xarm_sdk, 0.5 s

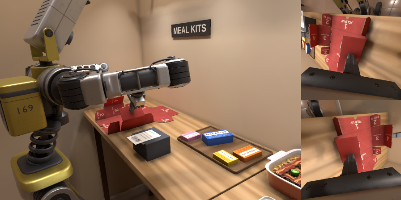R 399 28 970, 10 56 -82, 15 81 57, 0. L 450 294 969, -10 -56 -82, 15 81 -57, 0. Base. Camera -172 -828 1311, 60 75 -28, 76 -64 -7
right.set_servo_cartesian([399.2, 28.4, 969.6, 145.2, -0.1, 169.4])
right.set_gripper_position(0)
left.set_servo_cartesian([450.2, 294.0, 969.4, -145.1, 0.2, 169.4])
left.set_gripper_position(0)
base.move(0.0, 0.0, 0.0)

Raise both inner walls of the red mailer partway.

right.set_servo_cartesian([392.6, -5.5, 980.3, 156.7, 0.2, 169.4])
left.set_servo_cartesian([456.7, 327.6, 979.9, -156.5, -0.1, 169.2])
